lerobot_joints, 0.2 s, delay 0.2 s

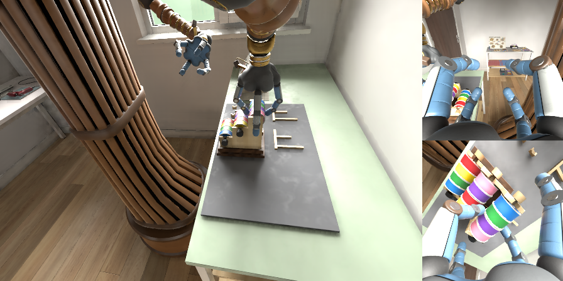R joints 34 74 -120 112 63 -68 91, 510 -60 178, 0 3 -100, 100 -6 0, 52, tips 0 -36 178, 116 0 177, 0 36 179, -116 0 177. L joints -64 -58 32 119 132 -62 20, 245 106 308, -5 -100 0, -71 4 71, 80, tips 0 50 179, 50 0 179, 0 -50 179, -50 0 179. Torso joints 542. Base. Camera 470 -690 602, -17 73 -66, 99 13 -11
{"right_j1.pos": 34.2, "right_j2.pos": 74.4, "right_j3.pos": -119.7, "right_j4.pos": 112.4, "right_j5.pos": 62.7, "right_j6.pos": -68.4, "right_j7.pos": 90.9, "right_grip.pos": 27, "right_thumb_x.pos": 0.0, "right_thumb_y.pos": -35.6, "right_thumb_z.pos": 178.5, "right_index_x.pos": 116.2, "right_index_y.pos": -0.3, "right_index_z.pos": 176.7, "right_middle_x.pos": 0.2, "right_middle_y.pos": 36.4, "right_middle_z.pos": 178.7, "right_ring_x.pos": -115.9, "right_ring_y.pos": 0.4, "right_ring_z.pos": 176.7, "left_j1.pos": -63.7, "left_j2.pos": -58.5, "left_j3.pos": 32.1, "left_j4.pos": 119.5, "left_j5.pos": 131.7, "left_j6.pos": -61.6, "left_j7.pos": 19.8, "left_grip.pos": 41, "left_thumb_x.pos": 0.0, "left_thumb_y.pos": 49.9, "left_thumb_z.pos": 179.1, "left_index_x.pos": 49.9, "left_index_y.pos": -0.4, "left_index_z.pos": 178.5, "left_middle_x.pos": 0.2, "left_middle_y.pos": -49.7, "left_middle_z.pos": 178.7, "left_ring_x.pos": -49.6, "left_ring_y.pos": -0.2, "left_ring_z.pos": 178.5, "t1.pos": 542.2, "forward.pos": 0.0, "left.pos": 0.0, "turn_left.pos": 0.0}

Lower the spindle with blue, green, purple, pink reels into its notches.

{"right_j1.pos": 34.2, "right_j2.pos": 74.4, "right_j3.pos": -119.7, "right_j4.pos": 112.4, "right_j5.pos": 62.7, "right_j6.pos": -68.4, "right_j7.pos": 90.9, "right_grip.pos": 30, "right_thumb_x.pos": 0.0, "right_thumb_y.pos": -39.7, "right_thumb_z.pos": 177.6, "right_index_x.pos": 116.2, "right_index_y.pos": -0.3, "right_index_z.pos": 176.6, "right_middle_x.pos": 0.2, "right_middle_y.pos": 39.3, "right_middle_z.pos": 178.0, "right_ring_x.pos": -115.5, "right_ring_y.pos": 0.3, "right_ring_z.pos": 176.8, "left_j1.pos": -63.7, "left_j2.pos": -58.5, "left_j3.pos": 32.0, "left_j4.pos": 119.5, "left_j5.pos": 131.7, "left_j6.pos": -61.6, "left_j7.pos": 19.7, "left_grip.pos": 41, "left_thumb_x.pos": 0.0, "left_thumb_y.pos": 50.3, "left_thumb_z.pos": 178.6, "left_index_x.pos": 49.4, "left_index_y.pos": -0.4, "left_index_z.pos": 178.2, "left_middle_x.pos": 0.2, "left_middle_y.pos": -49.9, "left_middle_z.pos": 178.3, "left_ring_x.pos": -50.1, "left_ring_y.pos": -0.2, "left_ring_z.pos": 178.5, "t1.pos": 542.2, "forward.pos": 0.0, "left.pos": -0.2, "turn_left.pos": 0.0}
